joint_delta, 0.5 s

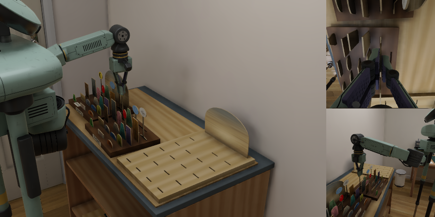R joints -73 105 79 85 75 102 87, 709 261 174, 0 0 -100, 98 -22 0, 2. Torso joints 618. Base. Camera -196 -957 784, 62 66 -42, 73 -68 1

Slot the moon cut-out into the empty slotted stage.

R498497502505503496499498
